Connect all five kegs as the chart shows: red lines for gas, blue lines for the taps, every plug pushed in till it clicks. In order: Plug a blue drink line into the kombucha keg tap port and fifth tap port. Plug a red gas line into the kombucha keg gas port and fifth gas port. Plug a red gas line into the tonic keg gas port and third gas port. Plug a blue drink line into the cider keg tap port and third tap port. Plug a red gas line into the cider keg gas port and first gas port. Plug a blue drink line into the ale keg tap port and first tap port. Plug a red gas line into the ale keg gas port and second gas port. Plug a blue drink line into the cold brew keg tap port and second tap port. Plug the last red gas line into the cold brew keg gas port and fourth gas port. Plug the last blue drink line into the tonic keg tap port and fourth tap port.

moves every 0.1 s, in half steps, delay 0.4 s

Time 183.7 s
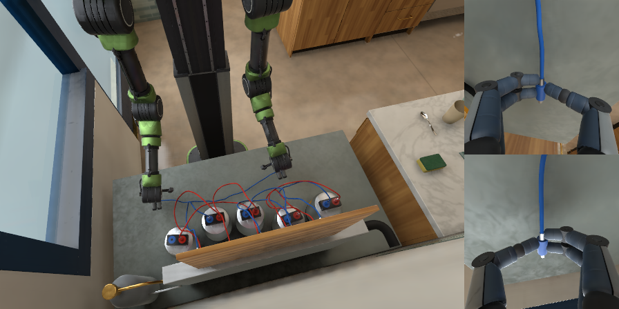C563 R400801346487598485520488403006t500488626i512511630m488513630e412701412 L549798383520598492478513597007t500512627i512489630m488487630e518700442

R508404476478542464500 L434364484475552502500
R515402476478540464500 L433364479474552501500
R521402474478540464500 L433366475473552503500
R526404473480540463500 L431370462473554503500
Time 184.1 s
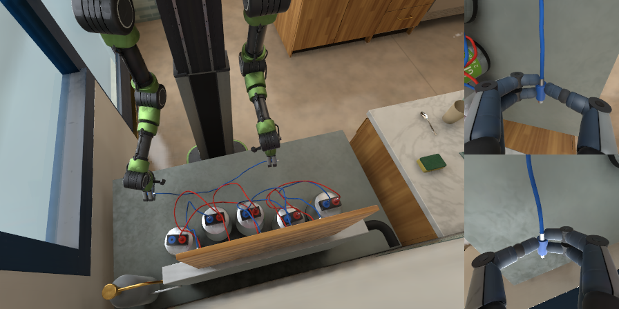C563 R398786346501597475494475403006t500488626i512511630m488513630e414701423 L538775382514595473506527596007t500512627i512489630m488487630e517695463

R527404472479540461500 L428378447475554502500
R533410471479538461500 L427394426478554503500
R539414469481538460500 L426410407481554503500
R547430459479532458500 L428428389485552503500
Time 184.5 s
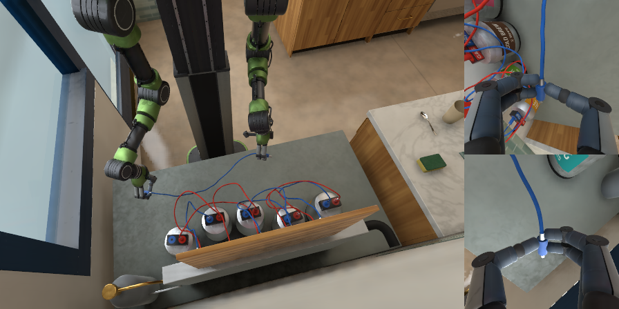C563 R402768341513591461464468413006t500488626i512511630m488513630e417700427 L526751378501590456534541584007t500512627i512489630m488487630e525691473

R551446442476524453500 L432446377487550502500
R550464423471514452500 L437462366491548501500
R548476410468506452500 L440474362496546501500
R547482404465502451500 L443480360500544500500
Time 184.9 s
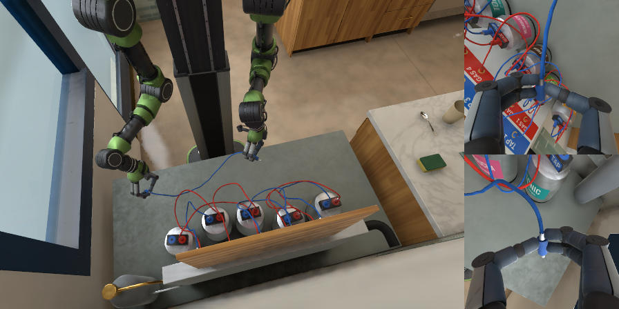C563 R409753335523581446437470428006t500488626i512511630m488513630e419700431 L512734362484584448559551563007t500512627i512489630m488487630e529695463

R546482402465502451500 L446486358504540499500
R547482404465502451500 L450490356506540498500
R548484403465502451500 L454494355507538500500
R549494405467500455500 L458498357507538500500
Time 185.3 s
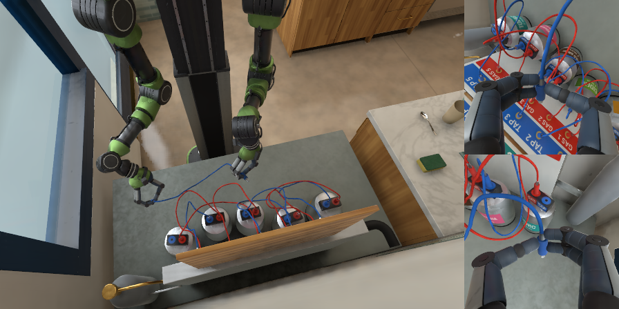C563 R418747319540560431425478437006t500488626i512511630m488513630e417700425 L501729338469582452574553542007t500512627i512489630m488487630e523701437

R548508410472500461500 L463502361509536499500
R542526426479500473500 L475508380507528500500
R533540449 L490514406504518499500
R521536474 L503512443
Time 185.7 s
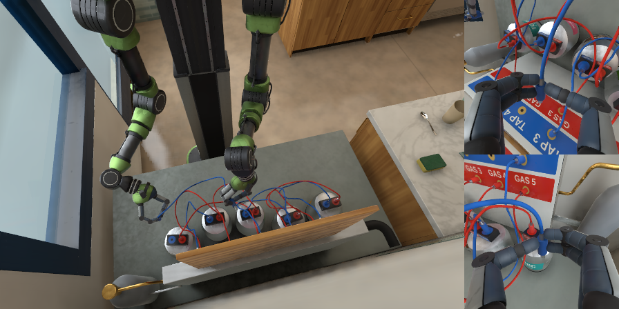C563 R427743301553531421420489441006t500488626i512511630m488513630e412701413 L492728312459584465582551526007t500512627i512489630m488487630e517698408

L505506475
R506504501500500500500
hold
hold
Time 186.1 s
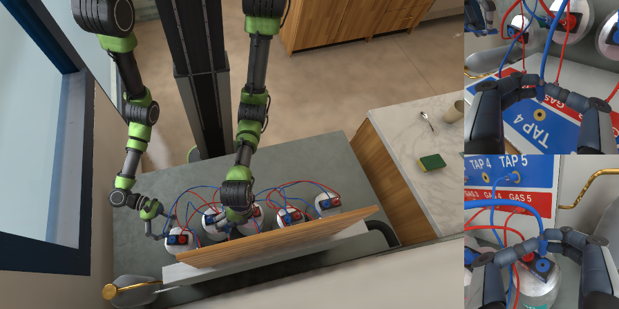C563 R433749290556517419419494442006t500488626i512511630m488513630e408700400 L489730293455586474585550516007t500512627i512489630m488487630e514690389

hold
hold
hold
hold
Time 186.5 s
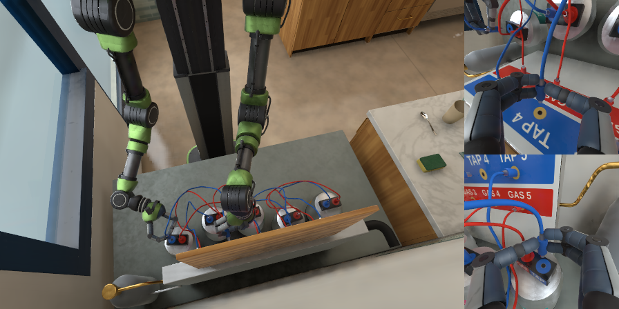C563 R434749290556517419419494442006t500488626i512511630m488513630e408699400 L489730292455585474585550516007t500512627i512489630m488487630e514690388

hold
R501498504 L503498505
L503498505
hold
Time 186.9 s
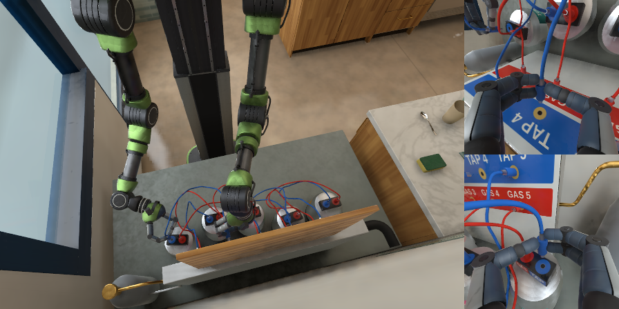C563 R433749290556517419419494442006t500488626i512511630m488513630e408699399 L489730292455585474585550516007t500512627i512489630m488487630e514690388

hold
R501512502 L505498489
R501524502 L509498474498502501500
R501534502 L512498463
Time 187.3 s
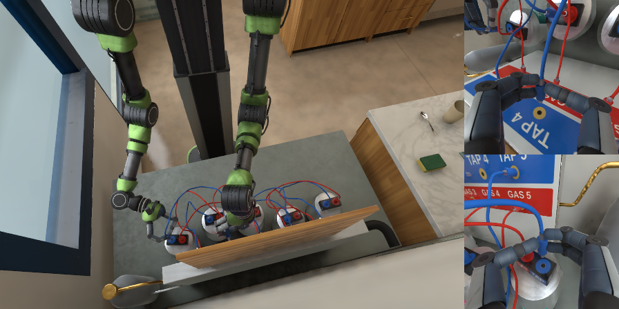C563 R433749290556517419419494442006t500488626i512511630m488513630e408699399 L489730292455585474585550516007t500512627i512489630m488487630e514690388

R501534502 L511500462
R501530502 L508500468
R501524502 L508498476500500500500
R502514503499500503500 L506496487
hold
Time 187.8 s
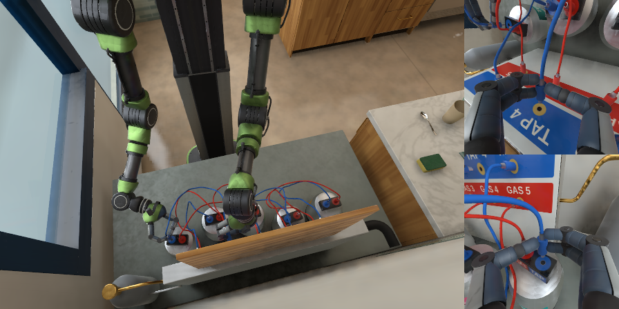C563 R433754290556517419419494442006t500488626i512511630m488513630e407699396 L491730288455585474585550515007t500512627i512489630m488487630e514688383

hold
R501500502
hold
hold
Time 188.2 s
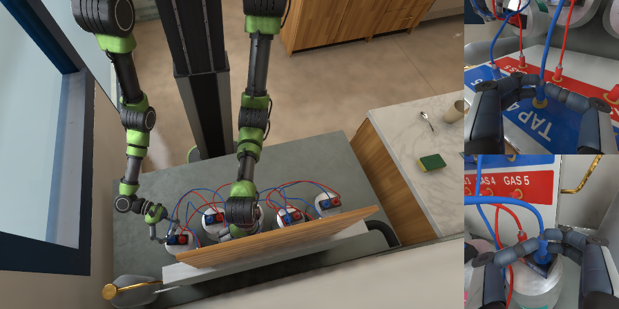C563 R433758290556517419419493442006t500488626i512511630m488513630e407698394 L491730283455585474585550515007t500512627i512489630m488487630e514686380

R501506502 L503500498
R501510502 L504500492
R501514502 L506500487
R503516501 L506498484
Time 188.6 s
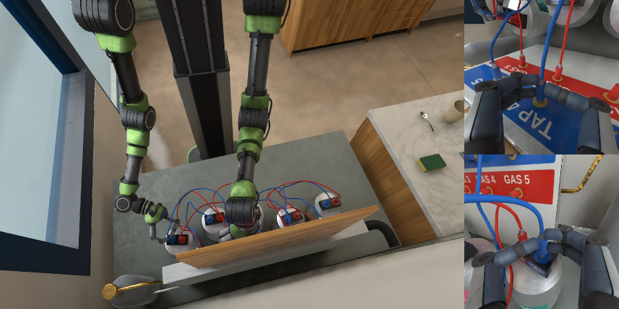C563 R433758290556517419419493442006t500488626i512511630m488513630e406698394 L492730283455585474585550515007t500512627i512489630m488487631e514686380

R503514501 L506500484
R503516501 L506500487
R503516501 L507500486
R503518501 L506500484
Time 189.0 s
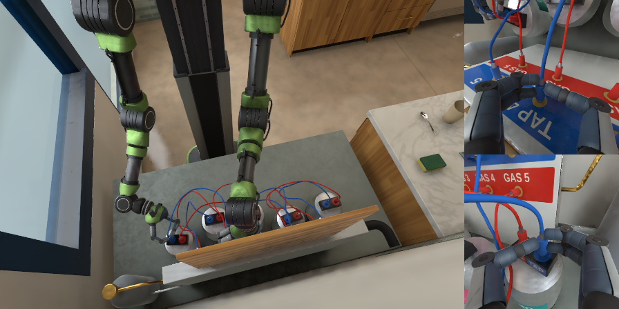C563 R433759290556517419419493442006t500488626i512511630m488513630e406698392 L492730282455585474585550515007t500512627i512489630m488487631e514684379

hold
hold
hold
L504498492
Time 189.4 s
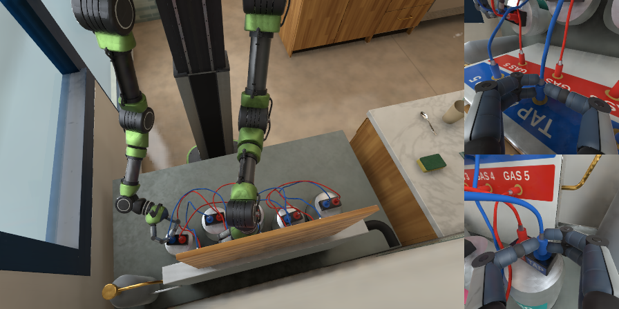C563 R433761290556517419419493442006t500489626i512511630m488513630e406697390 L492731281455585474585550515007t500511626i512489630m488486631e514684377

hold
Ri500488493 Lt500487492
R501506502t500508495i500493495m500491495 L504498495t500492495i500507495m500509494
R501502502t500498501i500502499m500501499 L503498498t500502501i500498499m500500498
Rt500490503i500509500m500507500 Lt500510503i500491500m500494500
